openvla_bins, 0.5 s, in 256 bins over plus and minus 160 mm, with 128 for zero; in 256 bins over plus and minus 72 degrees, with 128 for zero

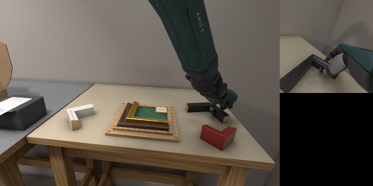R 296 65 589, 8 68 73, 96 -25 13, 10, tips 16 28 124, 15 62 126, 7 44 69. Camera 296, 2 -93 -36

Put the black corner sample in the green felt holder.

122 122 142 94 102 99 0 128 128 128 128 128 128 128 128 128
